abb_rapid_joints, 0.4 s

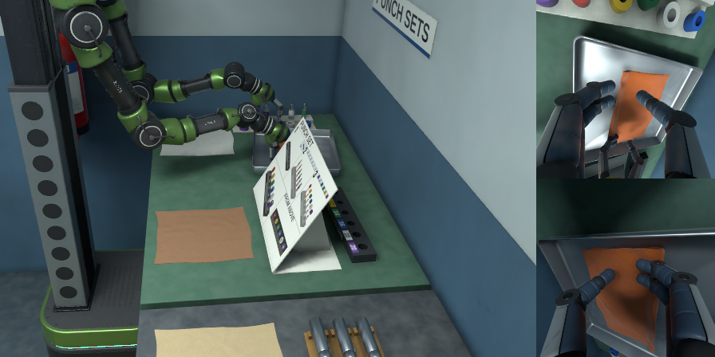R joints -23 17 77 -42 -40 -132, 693 -43 852, 42 -4 -91, -90 9 -42, 29, tips 0 -23 146, 12 22 146, -12 22 147. L joints -9 9 101 -15 -50 -164, 650 160 912, 34 2 -94, 94 6 35, 28, tips 0 23 146, 12 -22 147, -12 -22 146. Torso joints 644. Base. Camera 408 -1689 1798, 11 85 -52, 99 -10 4
T_ROB_R: MoveAbsJ [-23.0,17.4,76.6,-42.2,-39.9,-132.2], vmax, fine, tool0;
T_ROB_R: g_MoveTo 28.6;
T_ROB_R: Set_thumb [0.0,-23.5,145.9];
T_ROB_R: Set_index [11.5,22.3,146.4];
T_ROB_R: Set_middle [-11.5,22.1,146.9];
T_ROB_L: MoveAbsJ [-9.3,8.7,100.6,-14.5,-50.5,-164.3], vmax, fine, tool0;
T_ROB_L: g_MoveTo 28.4;
T_ROB_L: Set_thumb [0.0,23.4,145.7];
T_ROB_L: Set_index [11.5,-22.2,146.7];
T_ROB_L: Set_middle [-11.5,-22.0,146.2];
Set_torso [643.9];
Set_base [0.0,0.0,0.0];

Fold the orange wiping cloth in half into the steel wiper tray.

T_ROB_R: MoveAbsJ [-23.4,16.4,77.6,-42.6,-40.2,-131.8], vmax, fine, tool0;
T_ROB_R: Set_thumb [0.0,-23.7,145.6];
T_ROB_R: Set_index [11.5,23.0,146.7];
T_ROB_R: Set_middle [-11.5,21.7,146.8];
T_ROB_L: g_MoveTo 28.5;
T_ROB_L: Set_thumb [0.0,23.3,145.8];
T_ROB_L: Set_index [11.5,-23.1,146.5];
T_ROB_L: Set_middle [-11.5,-22.1,146.2];
Set_base [0.1,0.2,0.0];
